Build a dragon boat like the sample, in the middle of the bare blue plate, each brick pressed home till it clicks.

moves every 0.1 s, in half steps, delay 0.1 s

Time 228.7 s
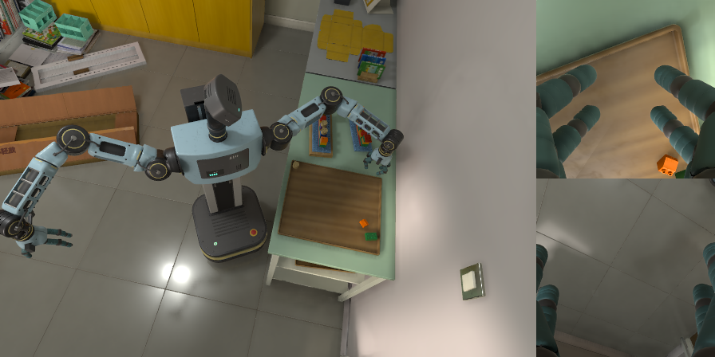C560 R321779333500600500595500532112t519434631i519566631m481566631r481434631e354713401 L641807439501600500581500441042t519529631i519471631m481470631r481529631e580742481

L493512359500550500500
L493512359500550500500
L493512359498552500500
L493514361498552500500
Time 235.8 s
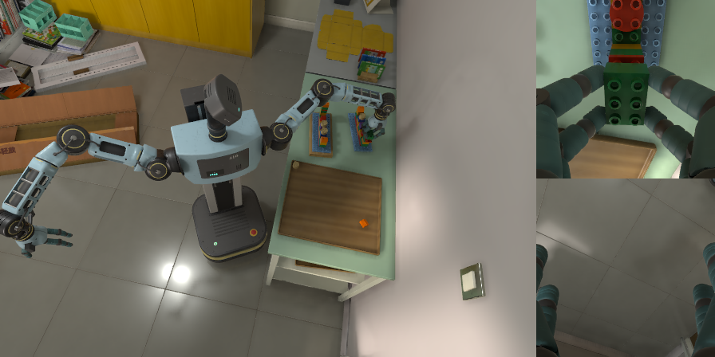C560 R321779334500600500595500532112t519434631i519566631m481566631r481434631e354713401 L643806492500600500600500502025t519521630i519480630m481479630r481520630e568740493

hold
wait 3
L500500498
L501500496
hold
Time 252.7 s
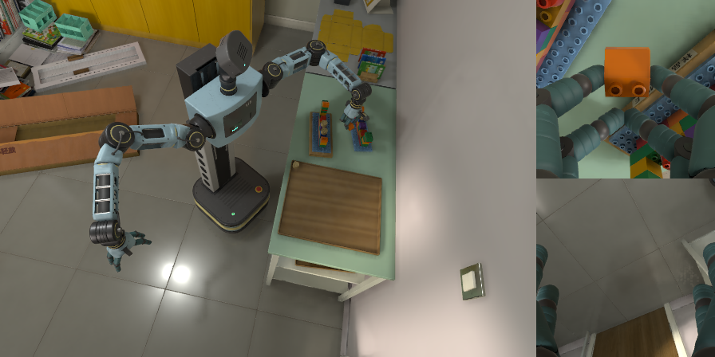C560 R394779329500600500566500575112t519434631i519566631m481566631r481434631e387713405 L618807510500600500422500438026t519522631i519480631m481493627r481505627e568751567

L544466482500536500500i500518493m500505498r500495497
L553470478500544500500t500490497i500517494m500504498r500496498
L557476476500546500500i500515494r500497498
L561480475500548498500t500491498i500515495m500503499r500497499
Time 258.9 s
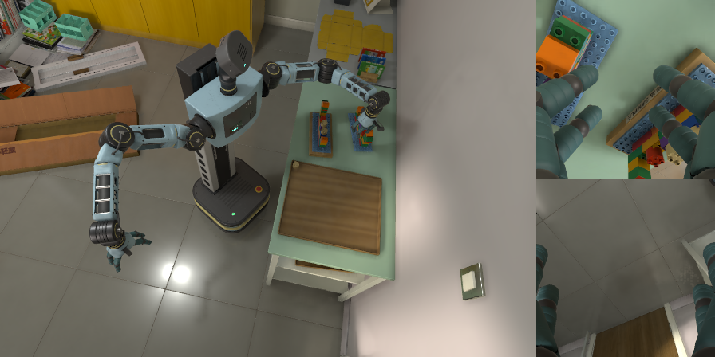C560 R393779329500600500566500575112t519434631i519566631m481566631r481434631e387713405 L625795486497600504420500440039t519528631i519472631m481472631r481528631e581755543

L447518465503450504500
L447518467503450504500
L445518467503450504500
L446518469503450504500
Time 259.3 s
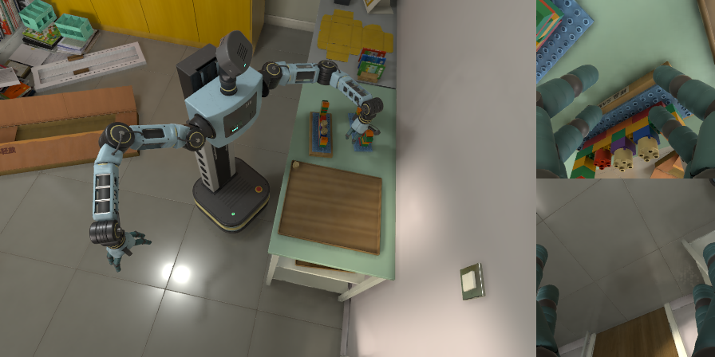C560 R393779329500600500566500575112t519434631i519566631m481566631r481434631e387713405 L616798479494600505442500418039t519528631i519472631m481472631r481528631e581757542

L446518469503450506500
L446518471501450506500
L444518471501450506500
L444518473501450504500e500506498
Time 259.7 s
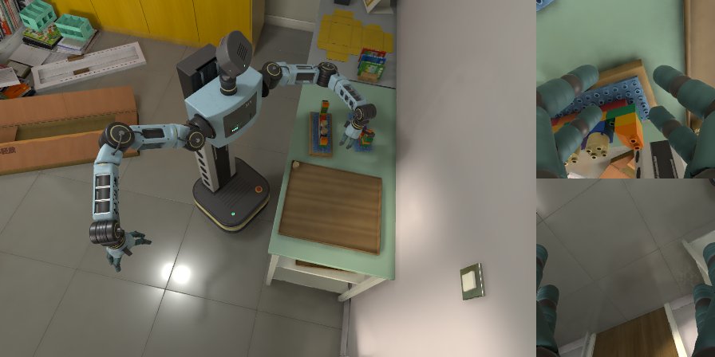C560 R393779329500600500566500575112t519434631i519566631m481566631r481434631e387713405 L608801475491599504464500407039t519528631i519472631m481472631r481528631e581759541

L442518474501450504500e500506498
L443518476501450504500e498506502
L443518476499450506500
L443518478499450506500
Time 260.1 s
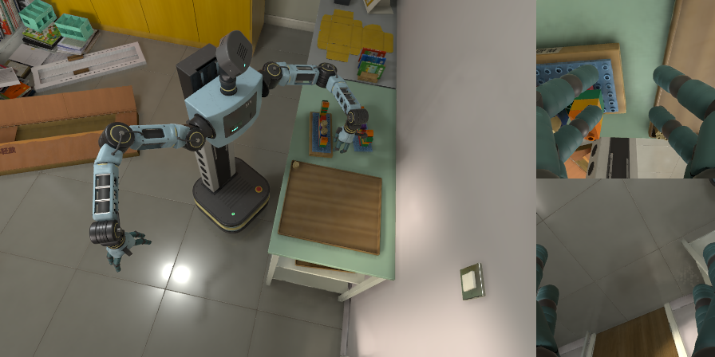C560 R393779329500600500566500575112t519434631i519566631m481566631r481434631e387713405 L599804470488599502492501400039t519528631i519472631m481472631r481528631e581760541

L443518478499450506500
L442518480499450504500
L440518480499450504500
L440518482499450504500
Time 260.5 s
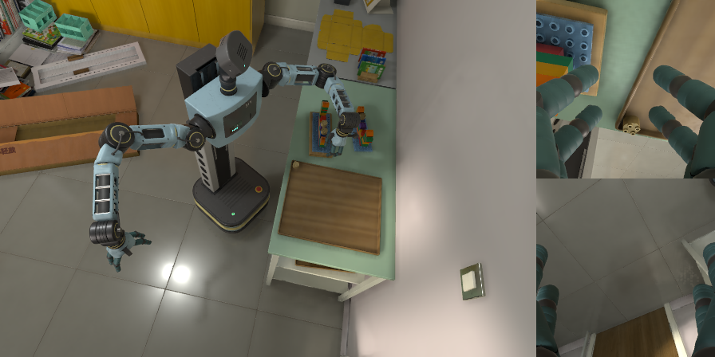C560 R393779329500600500566500575112t519434631i519566631m481566631r481434631e387713405 L589807466486599497520500402039t519528631i519472631m481472631r481528631e580762542

L440518482497450507500
L440518484497450507500
L439518487497450505500
L439518487497450505500
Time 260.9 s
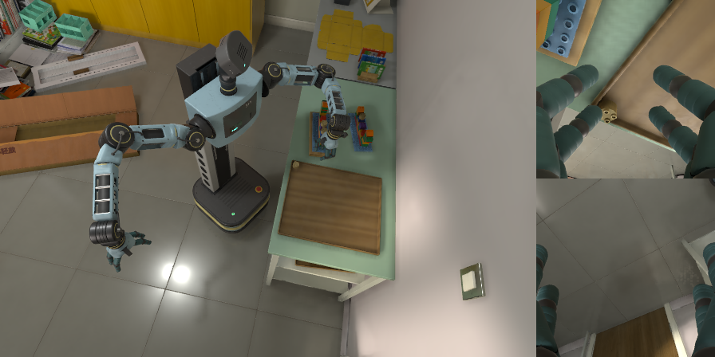C560 R393779329500600500566500575112t519434631i519566631m481566631r481434631e387713405 L579810463485598492546500411039t519528631i519472631m481472631r481528631e579764543

L437518487497450505500
L439516487497450505500
L437516489497450505500
L439518489497450505500
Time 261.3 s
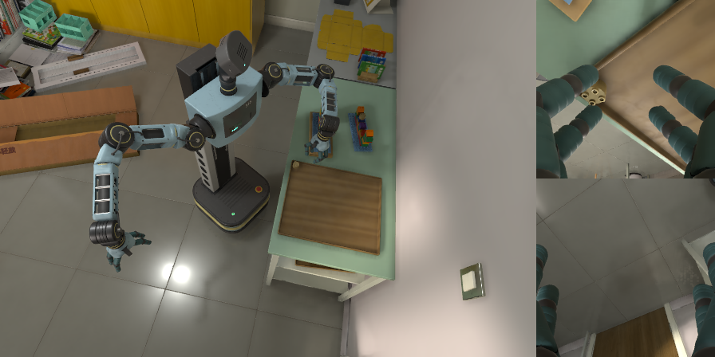C560 R393779329500600500566500575112t519434631i519566631m481566631r481434631e387713405 L569813460486598486569500428039t519528631i519472631m481472631r481528631e579765544

L437518489495450505500
L437518489494450503500
L437518487494454503500
L439516487496458503500
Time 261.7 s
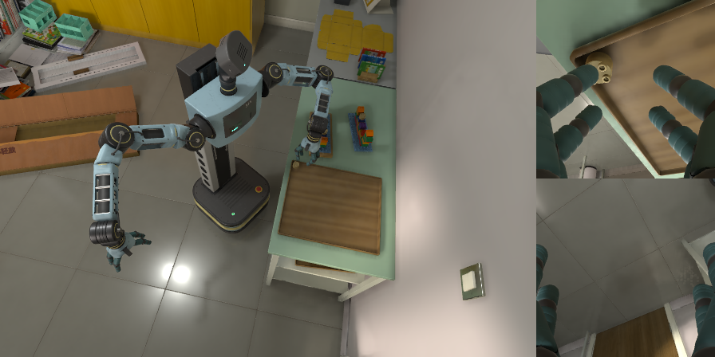C560 R393779329500600500566500575112t519434631i519566631m481566631r481434631e387713405 L558816457490597480588499452039t519528631i519472631m481472631r481528631e578768544

L447514489498470502500
L460510493
L475508498
L488502500498498500500
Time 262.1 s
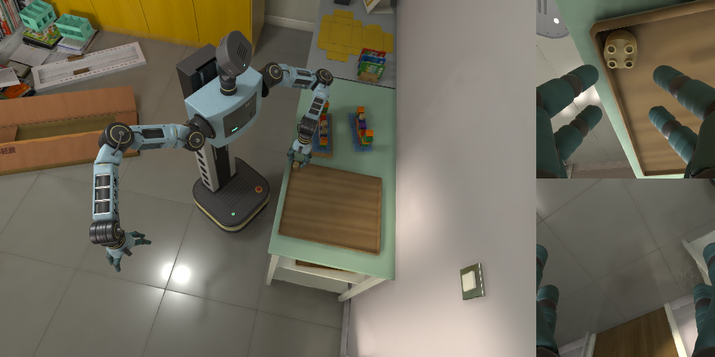C560 R393779329500600500566500575112t519434631i519566631m481566631r481434631e387713405 L552818456491597478592500462039t519528631i519472631m481472631r481528631e578771541

hold
hold
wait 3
L500508500
L500518500
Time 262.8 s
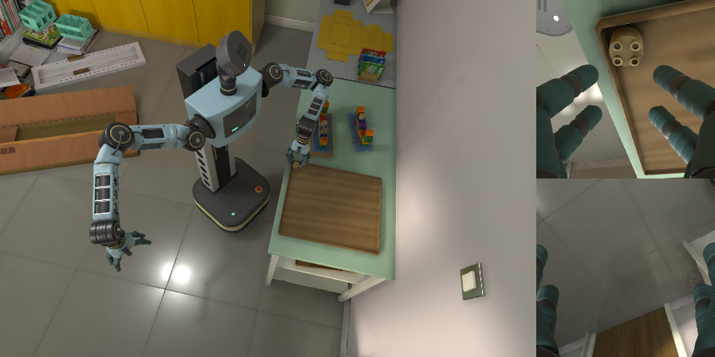C560 R393779329500600500566500575112t519434631i519566631m481566631r481434631e387713405 L551818456491597478592500462039t519528631i519472631m481472631r481528631e578771541

L500532498
L500540498e497508496
L502542498
L510534498500500500500
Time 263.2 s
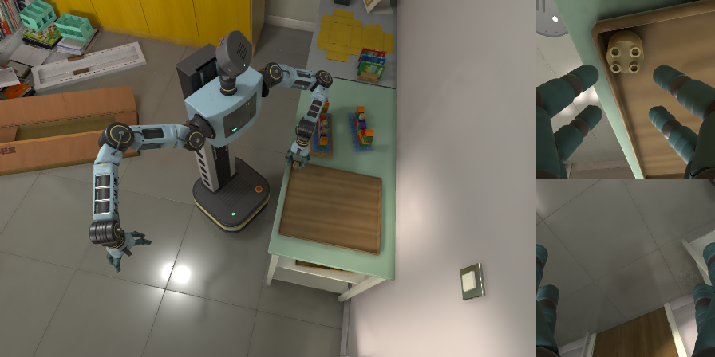C560 R393779329500600500566500575112t519434631i519566631m481566631r481434631e387713405 L551824455491597478592500462039t519528631i519472631m481472631r481528631e577772541

L521522494
L531510490
L530508488
L525508491
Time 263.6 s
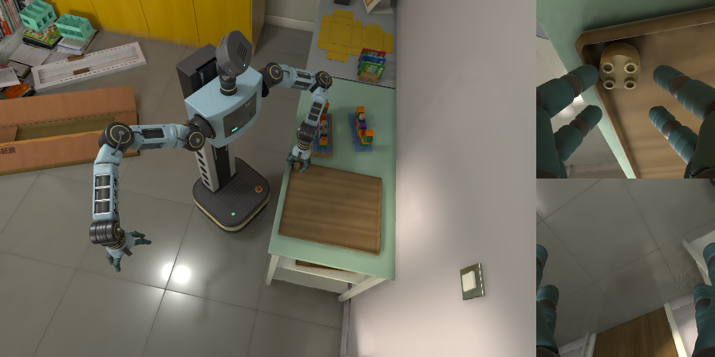C560 R393779329500600500566500575112t519434631i519566631m481566631r481434631e387713405 L555827454491597478592500462039t519528631i519472631m481472631r481528631e577773540

L512512498
L504512501
L498510502
hold
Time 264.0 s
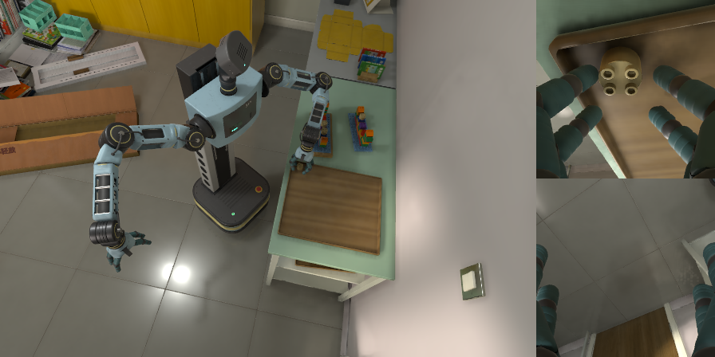C560 R393779329500600500566500575112t519434631i519566631m481566631r481434631e387713405 L557829453491597478592500462039t519528631i519472631m481472631r481528631e577774540

L498502502
hold
hold
L499498504500498500500t500495500i500505500m500505500r500490500
L497498505500496500500
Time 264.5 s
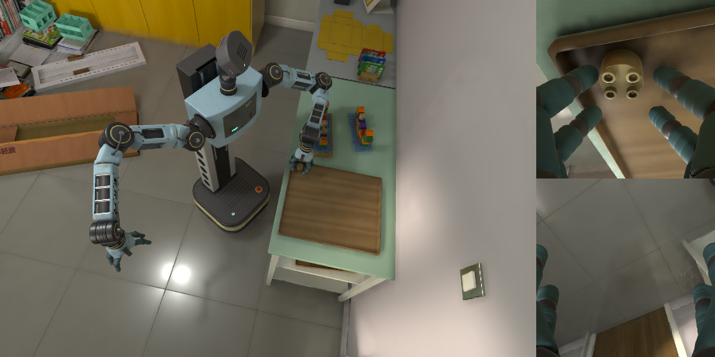C560 R393779329500600500566500575112t519434631i519566631m481566631r481434631e387713405 L557829453491597478593500462037t519527631i519473631m481473631r481526631e577774540

L494498503t500495500i500505500m500505500r500495500
L494500503t500495500i500505500m500505500r500497500
Lt500495500i500505500m500505500r500498500
Lt500495499i500508498m500508498r500492498
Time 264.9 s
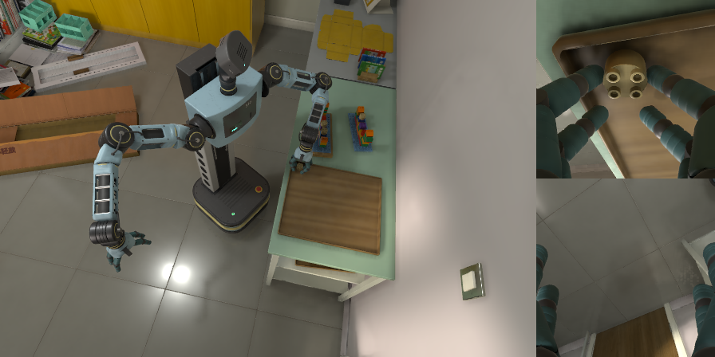C560 R393779329500600500566500575112t519434631i519566631m481566631r481434631e387713405 L556829453491597478593500464028t519522631i519477632m481479631r481519631e577774540

Lt500486494i500523491m500521491r500478491
L498498502t500478490i500534483m500530484r500469484
L498486502t500482492i500530486m500520489r500480489
L503472504t500485494i500526488m500509495r500491495
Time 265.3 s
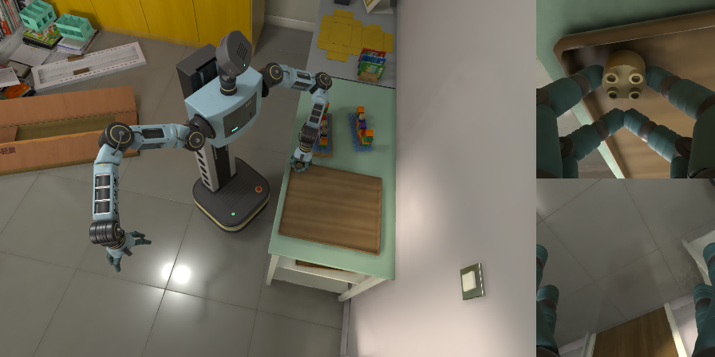C560 R393779329500600500566500575112t519434631i519566631m481566631r481434631e387713405 L556829453491597478593500464025t519519630i519478631m481493626r481504626e577774540

L522456508498498500500t500488496i500523491m500507497r500494497
L545448514498496500500t500488496i500522491m500505497r500495497
L575444521498494500500t500489496i500521492m500505498r500496498
L603446528500490500500i500520492
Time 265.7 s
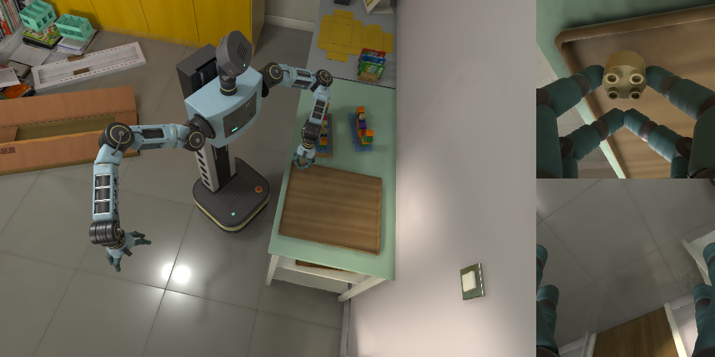C560 R393779329500600500566500575112t519434631i519566631m481566631r481434631e387713405 L562821454492597477594500465025t519520630i519478631m481493626r481505626e578770543

L622448533500488500500m500505498
L629452538500486500500i500521492
L631454542500486500500t500487496m500506497r500494497
L630454546500486500500i500522491m500507497
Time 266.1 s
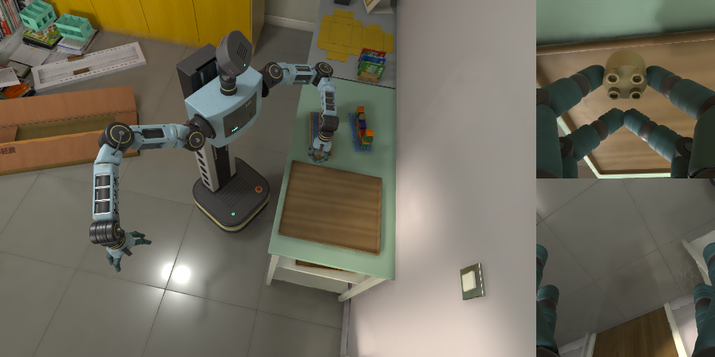C560 R393779329500600500566500575112t519434631i519566631m481566631r481434631e387713405 L582813460493597477596500472026t519521630i519479631m481493626r481505626e577764549

L629456552500486500500
L626456559500486498500
L621456566500486498500
L617454575502486498500
